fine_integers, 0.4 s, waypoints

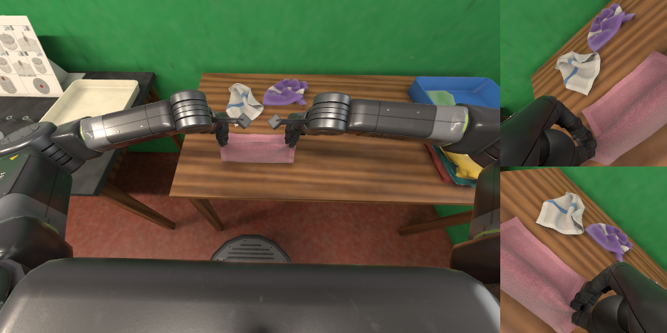R 433 -122 116, -6 0 -100, 99 11 -6, 0, tips 15 38 125, 25 51 126, 7 54 126, -10 43 56, -22 42 51. L 433 97 116, -6 0 -100, -99 10 6, 0, tips 15 -38 125, 22 -43 123, 7 -52 126, -10 -42 56, -22 -42 51. Base. Camera 80 1 565, 50 1 -87, 2 -100 0
43349,-12165,11623,-20696,-23060,672,0,1528,3802,12547,2522,5132,12593,733,5391,12622,-1007,4258,5584,-2190,4193,5088,43318,9704,11629,20762,-22955,-607,0,1467,-3816,12510,2249,-4337,12304,730,-5216,12619,-1042,-4249,5598,-2192,-4178,5070,0,0,0

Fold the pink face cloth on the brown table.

47882,-12142,7722,-19764,-22047,2336,0,1955,7708,10561,1830,3289,11693,428,3515,11526,-1055,4211,5615,-2153,4193,5093,47848,9773,7731,19828,-21937,-2311,4,1959,-7544,10544,1867,-3365,11786,367,-3220,11500,-1057,-4213,5618,-2142,-4159,5091,11,-26,0
